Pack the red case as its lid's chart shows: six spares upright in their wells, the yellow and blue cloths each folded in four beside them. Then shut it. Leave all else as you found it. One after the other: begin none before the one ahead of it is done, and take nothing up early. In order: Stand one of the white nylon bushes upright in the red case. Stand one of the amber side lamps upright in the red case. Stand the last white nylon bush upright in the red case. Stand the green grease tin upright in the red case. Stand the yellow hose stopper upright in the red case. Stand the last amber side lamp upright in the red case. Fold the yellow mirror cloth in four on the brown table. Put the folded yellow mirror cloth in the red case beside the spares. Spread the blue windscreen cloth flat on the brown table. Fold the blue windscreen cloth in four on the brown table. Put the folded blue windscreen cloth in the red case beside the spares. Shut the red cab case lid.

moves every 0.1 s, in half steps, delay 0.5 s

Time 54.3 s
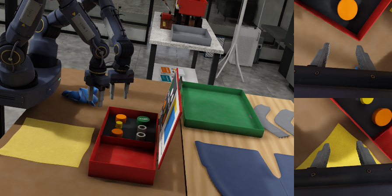C523 R465660580500600499573500432054e418540566 L487667618500600500407500463055e451561670

R488500548500464500500 L459488606500526500500
R489500545501466502500 L462488599500526500500
R492500539501470502500 L468490586500522500500
R494500528502478499500 L477492563503516501500
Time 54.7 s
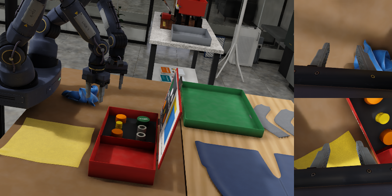C523 R463661591500600500589500454054e419541569 L479665641500600499401500483055e445553688

R495500515502488499500 L487496535503510501500
R496500505500496500500 L493498512
hold
hold
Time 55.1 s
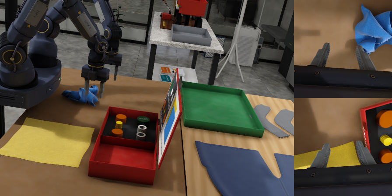C523 R461661601500600500598500480054e421541572 L471662663500600499400500503055e435547704

hold
hold
hold
R498498497
